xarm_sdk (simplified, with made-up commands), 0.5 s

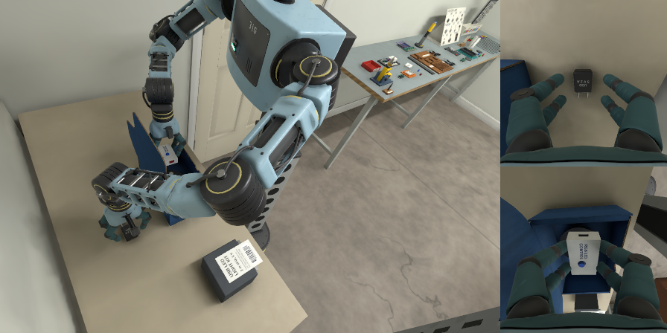R 321 -2 120, -3 16 -99, -99 -16 0, 37, tips 19 -26 130, 19 27 131, -19 27 131, -19 -26 131. L 476 197 60, 0 -1 -100, 97 23 0, 54, tips 19 35 131, 19 -35 131, -19 -35 131, -19 35 131. Base. Camera 441 594 811, -40 -52 -75, -90 39 21
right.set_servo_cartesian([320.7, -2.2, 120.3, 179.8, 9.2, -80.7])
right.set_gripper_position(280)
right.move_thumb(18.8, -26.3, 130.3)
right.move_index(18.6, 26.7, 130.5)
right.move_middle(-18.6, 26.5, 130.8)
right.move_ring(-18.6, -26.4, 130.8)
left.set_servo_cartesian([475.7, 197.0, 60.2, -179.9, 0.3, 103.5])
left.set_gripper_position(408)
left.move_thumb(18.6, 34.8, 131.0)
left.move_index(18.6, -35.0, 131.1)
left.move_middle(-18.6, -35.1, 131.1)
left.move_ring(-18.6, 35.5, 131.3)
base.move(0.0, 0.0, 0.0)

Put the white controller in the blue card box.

right.set_servo_cartesian([318.9, 13.9, 119.5, 180.1, 9.9, -77.9])
right.set_gripper_position(166)
right.move_thumb(18.8, -17.3, 127.8)
right.move_index(18.6, 12.1, 126.4)
right.move_middle(-18.6, 11.6, 126.4)
right.move_ring(-18.6, -11.4, 126.4)
left.set_servo_cartesian([475.3, 196.6, 60.6, -179.9, 0.3, 103.5])
left.set_gripper_position(412)
left.move_index(18.6, -35.4, 131.1)
left.move_middle(-18.6, -35.5, 131.1)
left.move_ring(-18.6, 35.8, 131.3)
